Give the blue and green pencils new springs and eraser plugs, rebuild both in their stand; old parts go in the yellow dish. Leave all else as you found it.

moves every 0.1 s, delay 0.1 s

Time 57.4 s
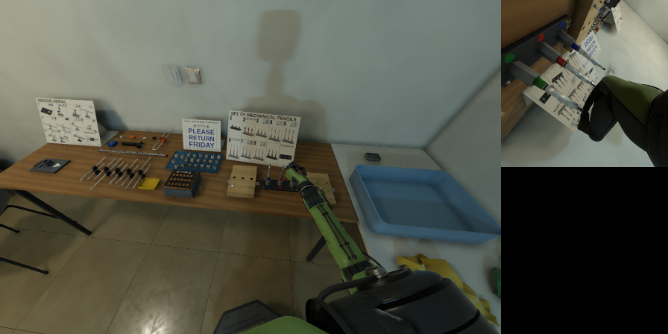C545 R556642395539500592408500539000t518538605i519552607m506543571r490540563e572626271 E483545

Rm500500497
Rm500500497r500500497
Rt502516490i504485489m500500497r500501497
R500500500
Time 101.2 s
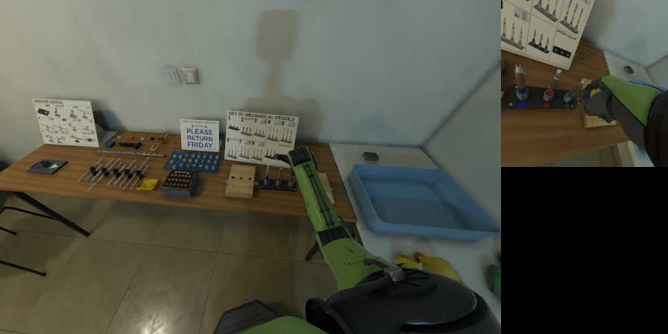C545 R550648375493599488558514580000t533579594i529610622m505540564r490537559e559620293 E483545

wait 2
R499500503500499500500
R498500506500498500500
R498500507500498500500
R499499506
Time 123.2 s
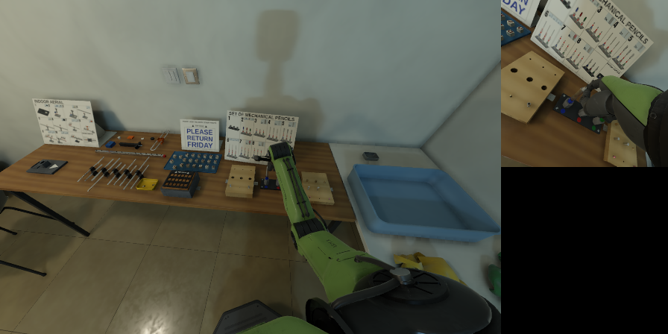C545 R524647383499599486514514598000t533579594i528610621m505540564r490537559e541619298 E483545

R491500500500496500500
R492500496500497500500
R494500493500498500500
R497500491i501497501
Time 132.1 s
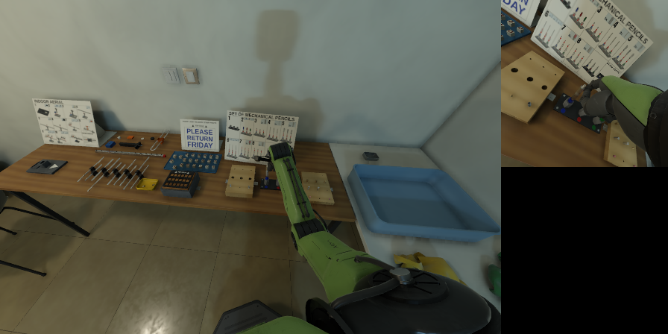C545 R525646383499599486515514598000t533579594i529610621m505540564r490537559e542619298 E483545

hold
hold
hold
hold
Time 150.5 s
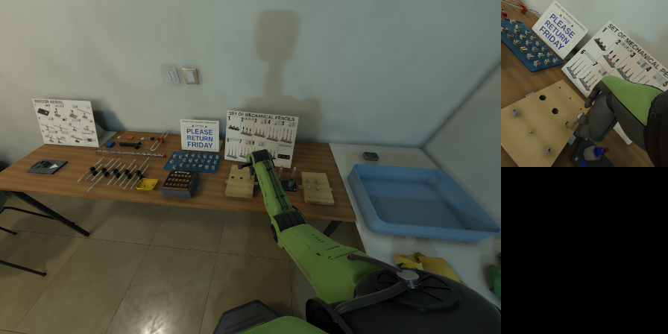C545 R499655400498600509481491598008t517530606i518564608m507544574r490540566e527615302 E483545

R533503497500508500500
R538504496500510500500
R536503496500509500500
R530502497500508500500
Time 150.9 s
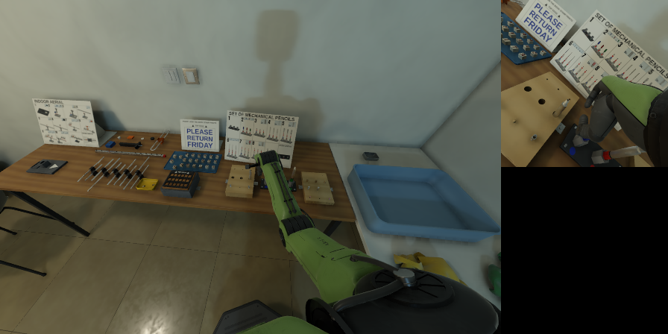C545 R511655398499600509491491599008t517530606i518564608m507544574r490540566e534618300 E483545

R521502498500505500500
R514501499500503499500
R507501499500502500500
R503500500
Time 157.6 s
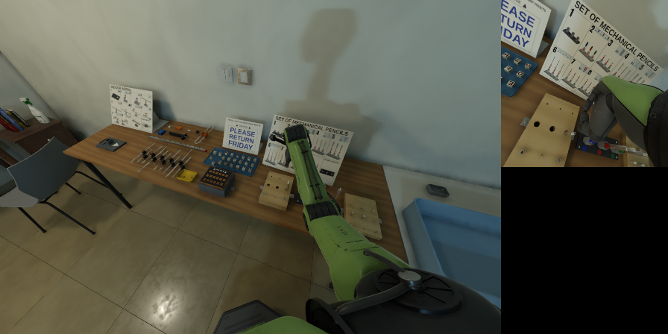C545 R543635389491598485549517586000t517535606i519554608m507544568r490541560e553610304 E483545

B533502580
B534503582
B533503581
B533503578
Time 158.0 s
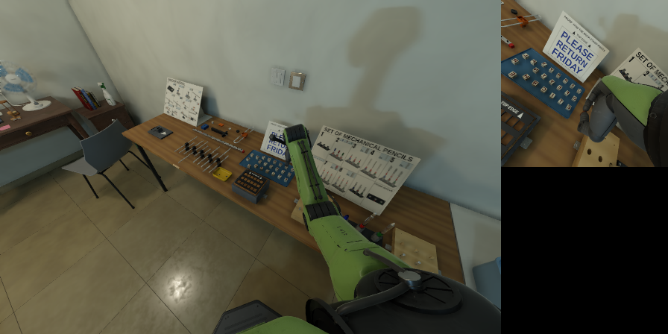C545 R543635389491598485549518586000t517535606i519554608m507544568r490541560e553610304 E483545

B531502574
B529502569
B526502563
R500499499 B524502557
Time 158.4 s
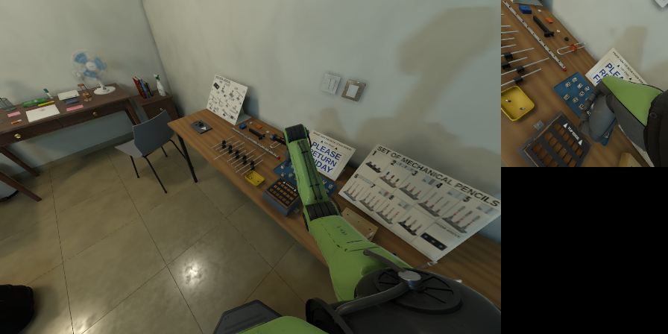C545 R543635389491598485549518586000t517535606i519554608m507544568r490541560e553610304 E483545

Rt501502500m500500499 B520501548
B516501538
R501499499 B512501528
B508501518
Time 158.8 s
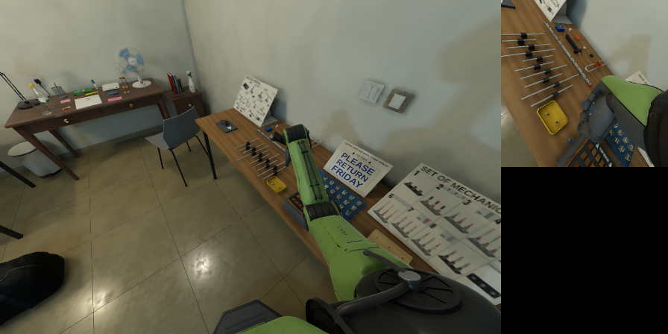C545 R543635389491598485549518586000t518535607i519554608m507544567r490541560e552610306 E483545

R501499499
hold
hold
hold
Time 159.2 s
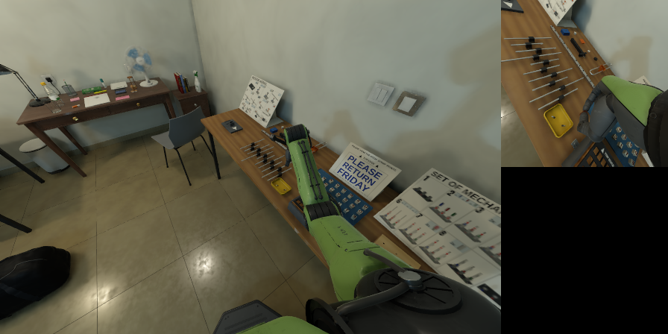C545 R544635389492598485549517586000t518535607i519554608m507544567r490541560e550610307 E483545

hold
hold
hold
hold
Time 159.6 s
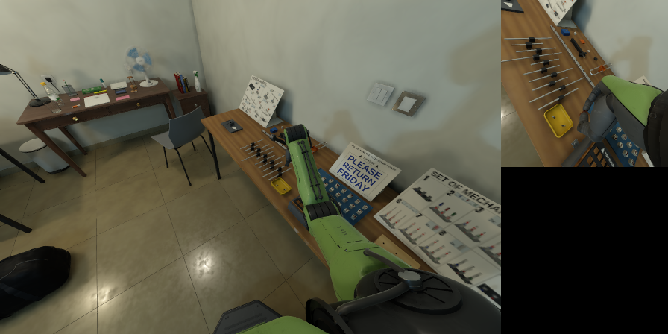C545 R544635389491598485549517586000t518535607i519554608m507544567r490541560e551610307 E483545

R499509500500499500500 B500500500
R497520500500498500500
R495534500500496500500
R494543500500494500500
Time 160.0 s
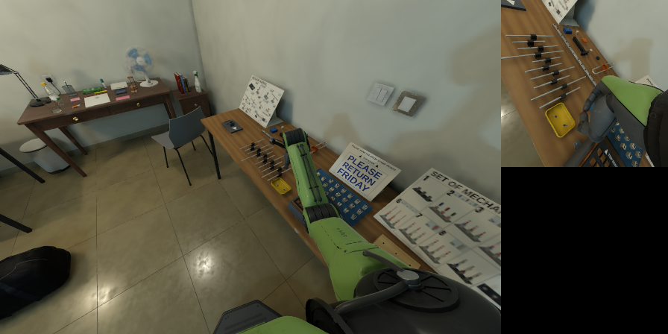C545 R543641389492598485547517587000t518535607i519554608m507544567r490541560e550611306 E483545

R494549500500494500500
R495548500501494500500
R497543500501495500500
R498534500500496500500t501503498
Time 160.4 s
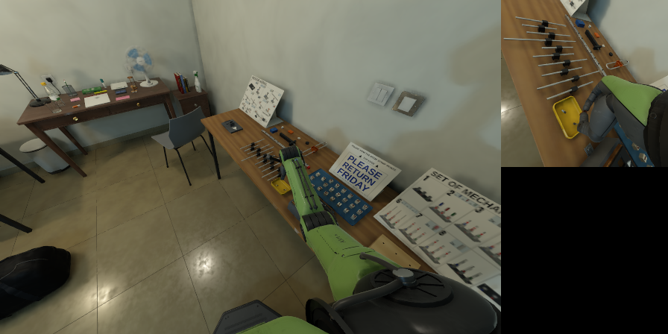C545 R541661389493598484539517590000t518535607i519554608m507544567r490541560e548615302 E483545

R499523500500497500500
R500515500
R500507499
hold
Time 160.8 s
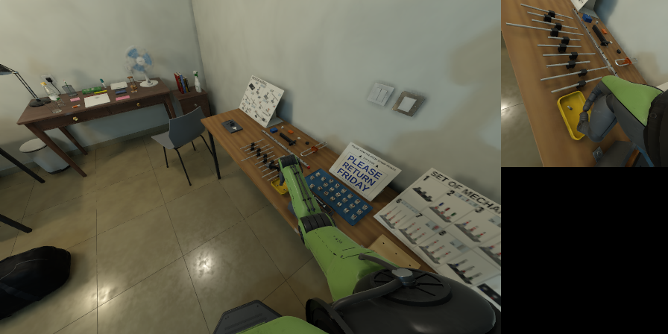C545 R540670389494598484536518592000t518535606i519554608m507544567r490541560e547616301 E483545

hold
hold
R500506500500499500500
R500513500500498500500
R499518499500498500500
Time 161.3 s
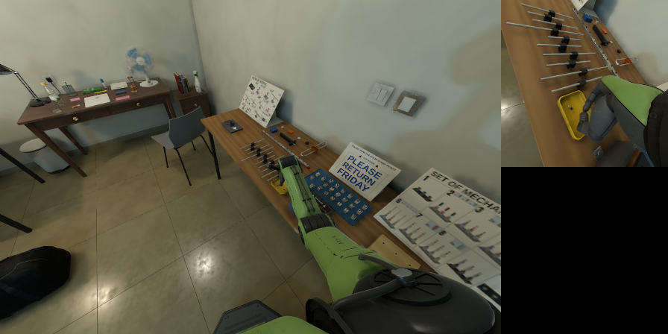C545 R540671389494598484535517592000t518535606i519554608m507544567r490541560e547616301 E483545

R499518499500498500500
R500515499500498500500
R500510500t500502499i500498499
Rt500501500i500499500
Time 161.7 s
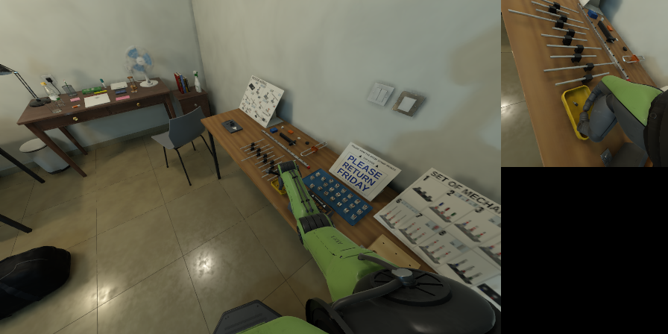C545 R540678389494598483533518593000t518535606i519554608m507544567r490541560e546616301 E483545

Rt500499500i500501500
Rt500498500i500502500
Rt500496501i499504499
Rt500495501i499504499
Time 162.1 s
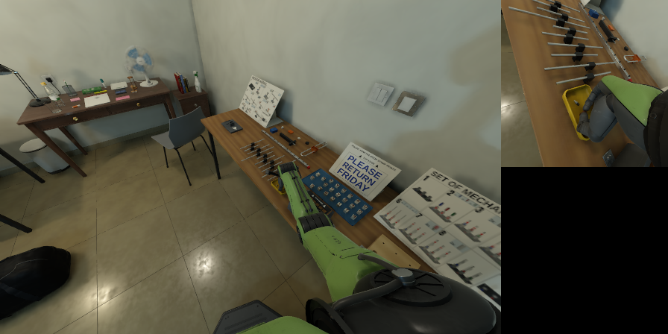C545 R540679389494598484532517593001t518534606i519555608m507544567r490541560e546616301 E483545

Rt500496500i499508500m500500502r500499503
Rt499499499r500499504
Rm499500506r500499505
hold
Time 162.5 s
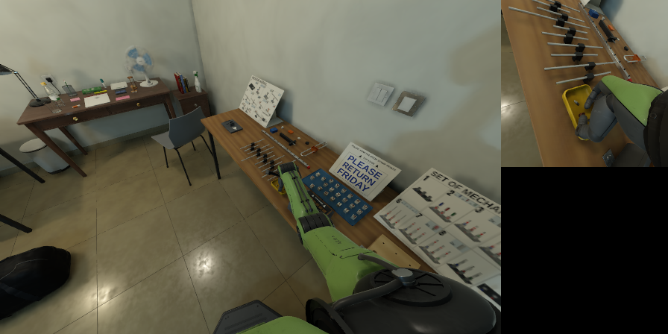C545 R540679389494598484532517593009t518529606i518562608m507544568r490540562e546616301 E483545

Rm500500505r500500502
Rm500500502
Rr500500501
hold
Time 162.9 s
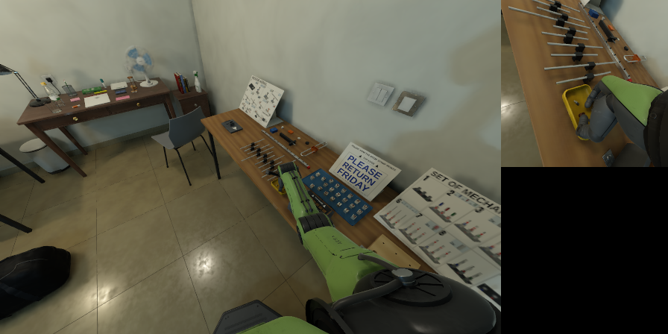C545 R540679389494598484532517593008t517530606i518564608m506544574r490540566e546616301 E483545

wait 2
R500493500
R500484500500502500500
R500472500500503500500
R500463499500504500500
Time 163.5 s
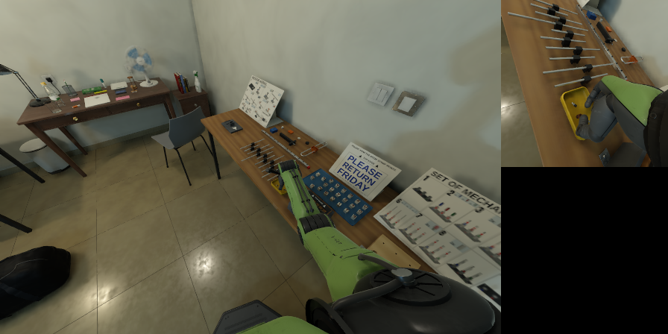C545 R540675389494598484534517592008t517530606i518564608m506544574r490540566e546616301 E483545

R500455500500505500500
R502452501500505500500
R503450502500505500500
R504453502499506500500
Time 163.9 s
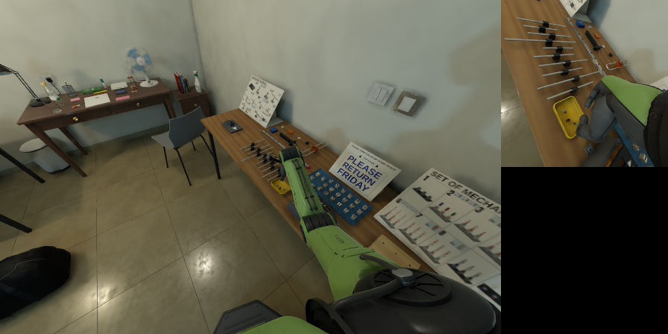C545 R541656389493599485540517590008t517530606i518564608m506544574r490540566e548616302 E483545

R504458503499505500500
R504465502500504500500
R504473502
R503480501500502500500
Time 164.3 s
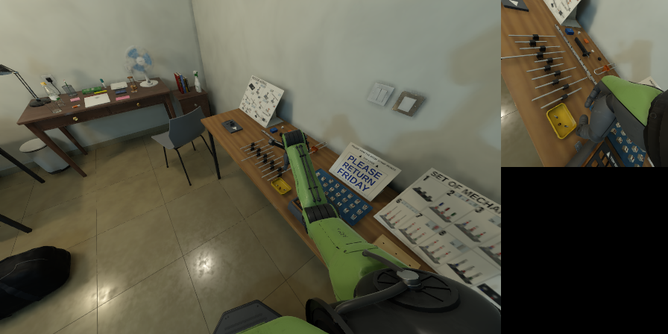C545 R543639390492599485546517587008t517530606i518564608m506544574r490540566e550611306 E483545

R501489501
R500496500
hold
hold
B499500498
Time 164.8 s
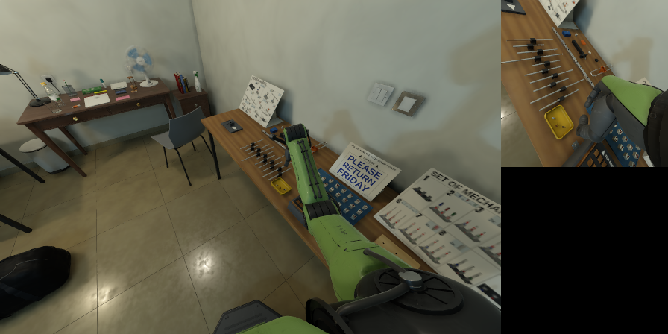C545 R543635390492599485548517586008t517530606i518564608m506544574r490540566e550609308 E483545

B496500490
B491500480
B487500468
R502499498500500500500 B482501459
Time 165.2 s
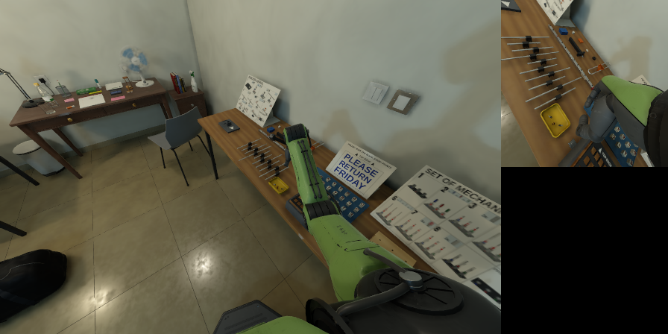C545 R543635390492599485548517586008t517530606i518564608m506544574r490540566e550609307 E483545

B478501449
B475501442
R500499499 B472502436
B469502429
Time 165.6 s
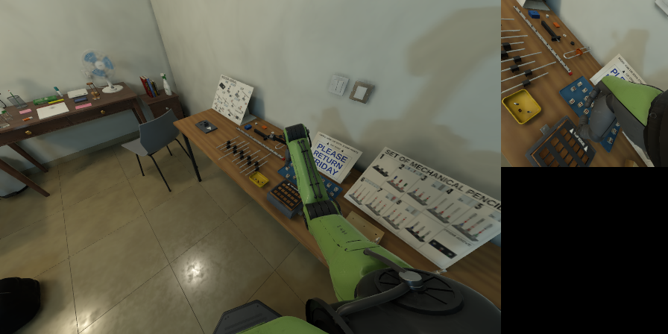C545 R543635390492599485548517586008t517530606i518564608m506544574r490540566e550609308 E483545

R501499499 B467502424
B466502421
B466503418
B465503418
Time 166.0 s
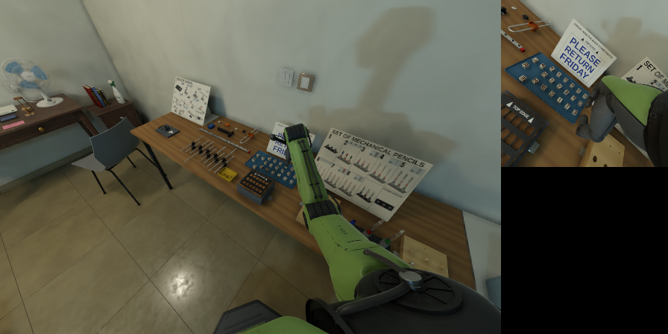C545 R544635390492599485548517586008t517530606i518564608m506544574r490540566e550609308 E483545

B466503421
B467503425
B469502428
B471502434
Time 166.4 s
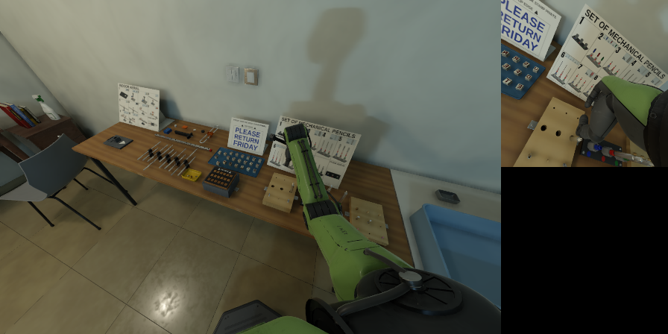C545 R543635390492599485548517586008t517530606i518564608m506544574r490540566e550609308 E483545

B474502440
B478502447
B482501457
B486501467
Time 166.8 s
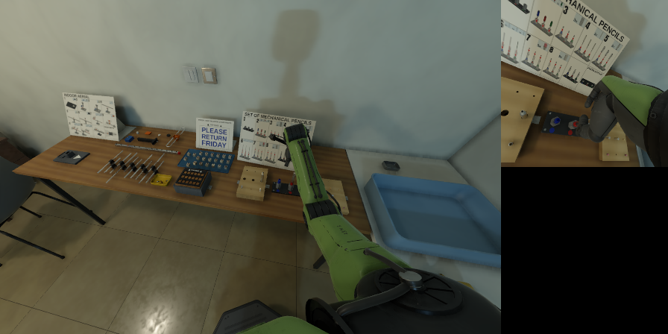C545 R543635390492599485548517586008t517530606i518564608m506544574r490540566e550609308 E483545

R498501501 B490501477
B495501486
R498500501
R499500501
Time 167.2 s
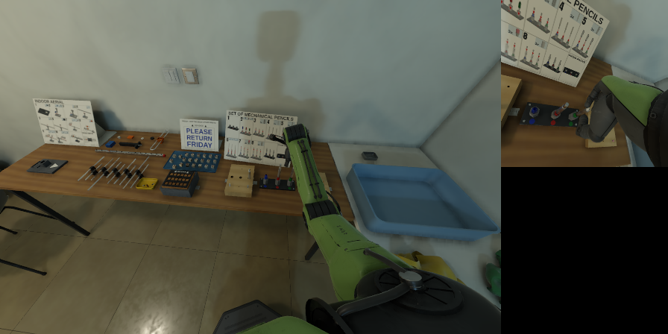C545 R543635390492599485547517586008t517530606i518564608m506544574r490540566e550609308 E483545

hold
hold
hold
hold
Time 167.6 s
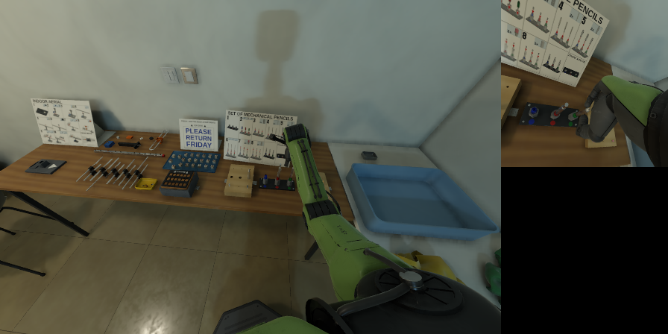C545 R543635390492599485547517586008t517530606i518564608m506544574r490540566e550609308 E483545

hold
hold
R491500499500496500500t500501500i500498499 B500500500
R482500497500492500500t500503500i500497499m500500498r500500497
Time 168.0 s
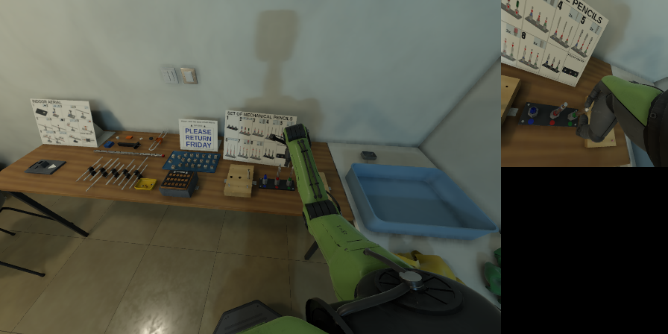C545 R543635390492599485547517586008t517530606i518564608m506544574r490540566e550609308 E483545

R472500496501487500500t500501500i500499500m500500501r500500499
R466500496501484499500m500500501r500500501
R464500496502482499500r500500502
R466500496504482499500
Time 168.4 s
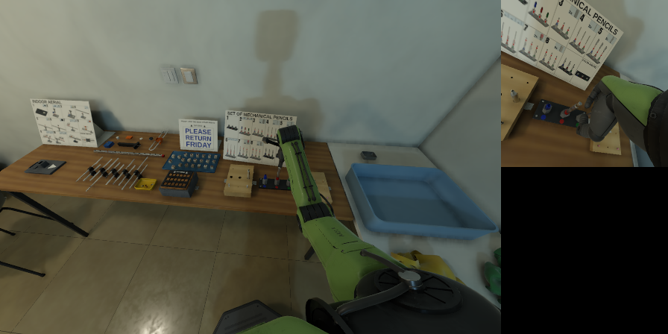C545 R533635389495599485532516593006t517532606i518563608m506543574r490540565e545611307 E483545

R466500495506482499500
R466499495507483499500
R465500495508483500500
R463500496509483500500
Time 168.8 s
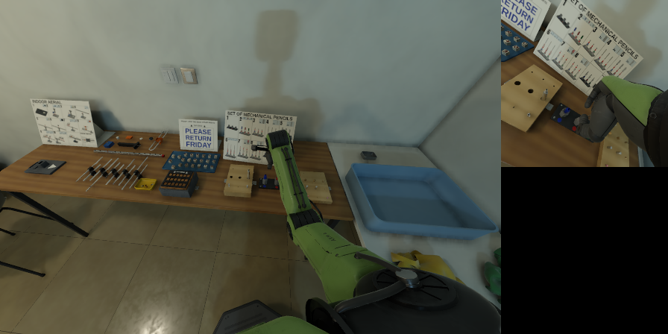C545 R519635387500600492506508599007t517531606i518563608m506543574r490540566e538615303 E483545

R460500495509484501500
R458503494508485501500
R463519495507487501500
R471535496505490501500
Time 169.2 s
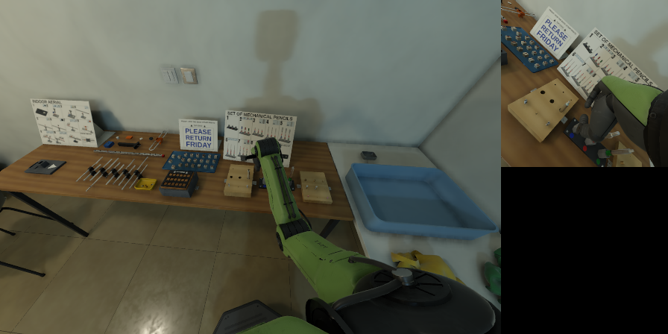C545 R503635386499600504483496598007t517531606i518563608m506543574r490540566e530619297 E483545

R484545497502495501500
R494546499
R499541500
R500533500
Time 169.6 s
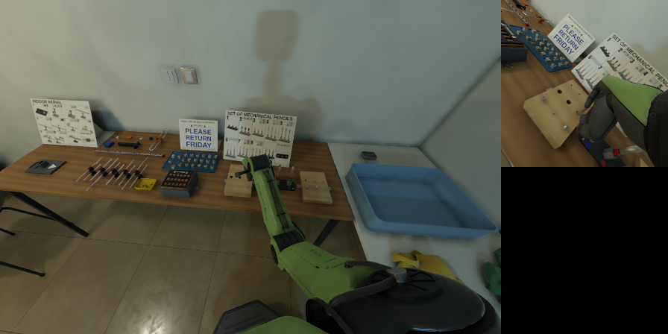C545 R495652385498600508474492596007t517531606i518563608m506543574r490540566e527623290 E483545

R500523499
R500514499
R500506500
hold
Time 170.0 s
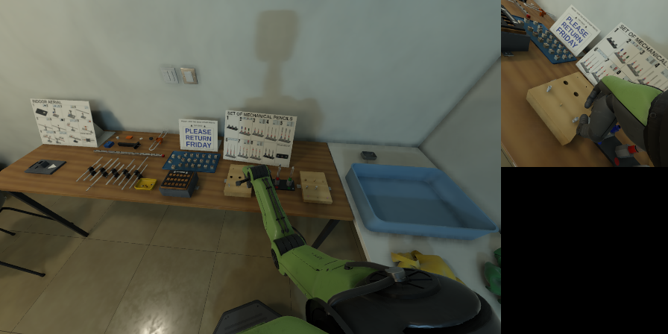C545 R495663385498600508474491596007t517531606i518563608m506543574r490540566e527625289 E483545

hold
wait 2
R500505500
R500511500
R500515500
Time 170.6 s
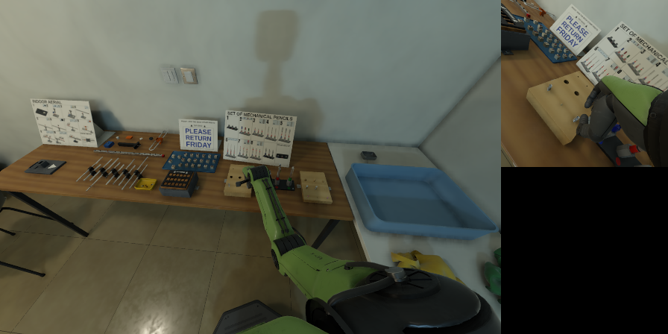C545 R495664385498600508474491596007t517531606i518563608m506543574r490540566e527625288 E483545

R500516500
R499513500
R499509500
hold
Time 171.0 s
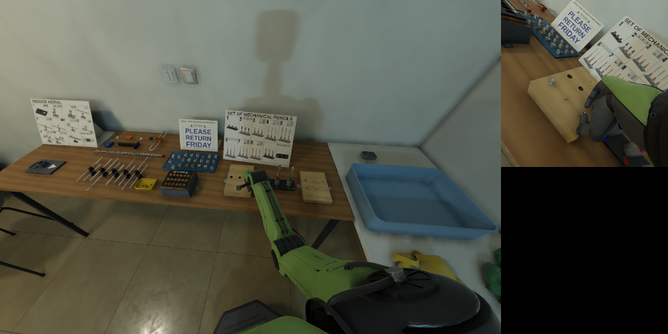C545 R495670385497600508474491596007t517531606i518563608m506543574r490540566e527625288 E483545

R500501500
hold
Rt500504500i500495500
hold
hold
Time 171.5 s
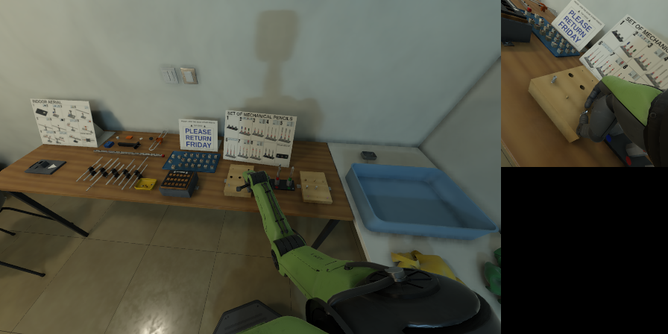C545 R495671385497600508474491596006t517532606i518562608m506543574r490540566e527625288 E483545

Rt501502500i501495500
Rt500502500i500495500
Rt500498501i501495500
Rt500498500i500499499
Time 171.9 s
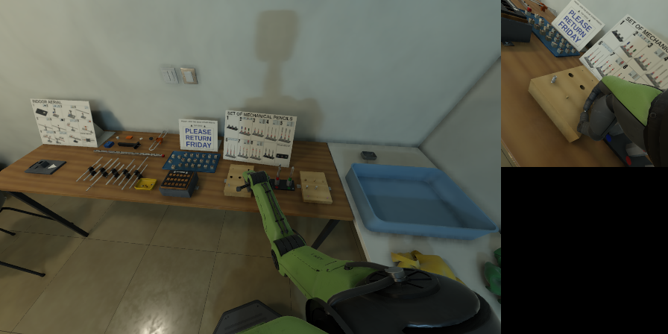C545 R495671385497600508474491596000t518536606i519556608m506543574r490540566e527625288 E483545

Rt500500499i500498498m500500499r500500499
Rm500500497r500500497
Rt500503499i500498499
Rm500500497r500500497
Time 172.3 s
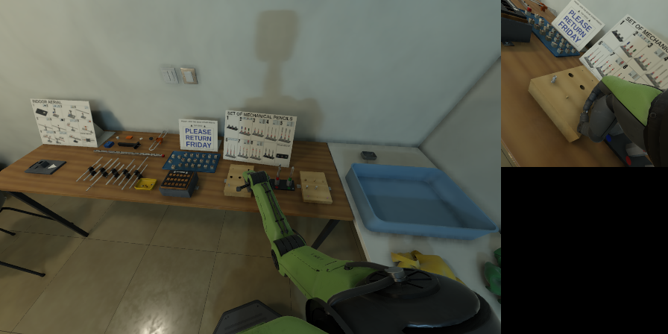C545 R495671385497600508474491596000t517534606i519555607m506544573r490540565e527625288 E483545

Rm500500497r500501497
Ri500498500
Rm500500498
hold
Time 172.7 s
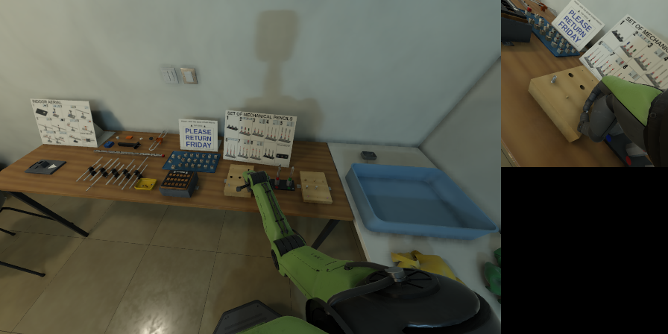C545 R495671385497600508474491596000t517535606i519554608m506544569r490541561e527625288 E483545

R500499500
R500497500
R500494500
R500492500
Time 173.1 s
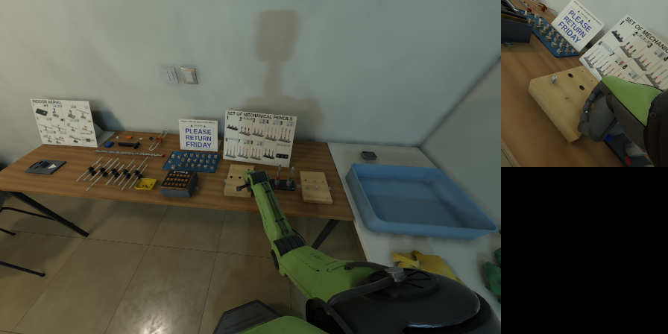C545 R495671385497600508474491596000t517535606i519554608m506544568r490541561e527625288 E483545

R500491500i501497498
R500491500
R500487500
R500482500
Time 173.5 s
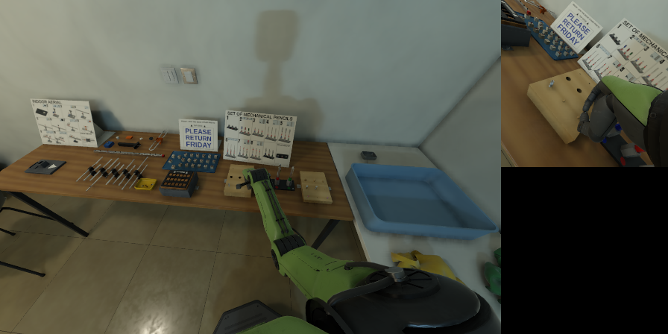C545 R495667385497600508474491596000t517535606i519554607m506544568r490541561e527625288 E483545

R507479504500502500500
R520482512500506500500
R530489518497509499500
R533496520493511499500
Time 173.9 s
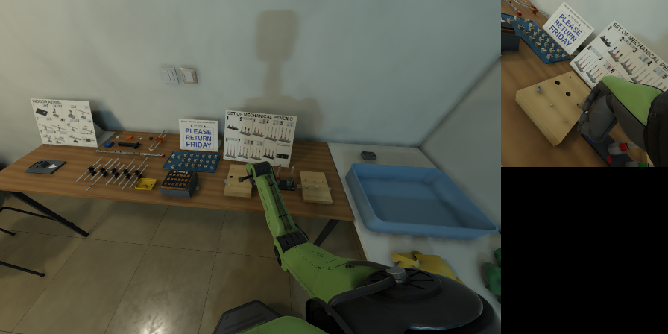C545 R501659388498600508479491597000t517535606i519554607m506544568r490541561e529624291 E483545

R530499519490512499500
R526500517488512499500
R524500514488511499500
R523500513490510499500
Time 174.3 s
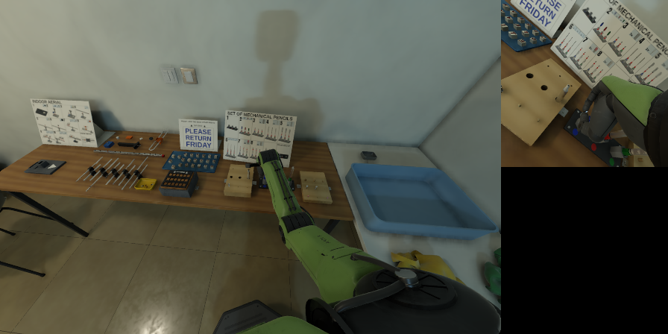C545 R512659395500600493496507600000t517535606i519554607m506544568r490541561e533616302 E483545

R520500511493509500500t501503499i500498499r500500499
R514499507497506500500m500500499
R509499504499503500500
hold
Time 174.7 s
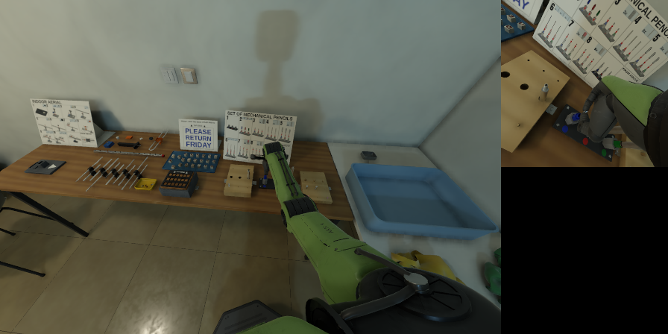C545 R519659398499599484507516598000t518535606i519554607m506544568r490541560e534608310 E483545

hold
hold
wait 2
R498503499
R497506499500501501500
